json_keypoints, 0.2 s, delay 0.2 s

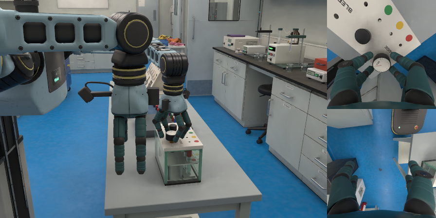R 350 -384 279, 0 0 -100, 0 100 0, 112, tips 19 -66 131, 19 66 131, -19 66 131, -19 -66 131. L 460 -43 162, -1 0 -100, 78 -63 -1, 35, tips 18 26 131, 19 -25 131, -19 -26 131, -19 26 131. Base. Camera 375 -918 540, 6 95 -32, 100 -7 0
{"right": {"points": [349.7, -383.9, 398.6, 349.5, -449.5, 278.4, 349.5, -317.8, 278.7], "thumb": [18.6, -65.8, 131.2], "index": [18.6, 65.7, 131.2], "middle": [-18.6, 65.7, 131.2], "ring": [-18.6, -65.7, 131.2]}, "left": {"points": [461.6, -43.2, 281.8, 481.5, -60.1, 161.4, 438.5, -25.6, 162.1], "thumb": [18.3, 26.0, 131.0], "index": [18.6, -25.3, 131.0], "middle": [-18.6, -25.6, 130.7], "ring": [-18.6, 25.6, 130.9]}, "base": [0.0, 0.0, 0.000]}

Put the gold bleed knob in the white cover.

{"right": {"points": [349.6, -383.6, 398.6, 349.5, -449.3, 278.5, 349.5, -317.6, 278.7]}, "left": {"points": [462.2, -40.8, 312.8, 482.7, -56.4, 192.4, 438.4, -24.5, 193.1], "thumb": [18.1, 25.5, 130.9], "index": [18.6, -25.2, 130.8], "middle": [-18.6, -25.2, 130.7], "ring": [-18.6, 26.4, 131.1]}}
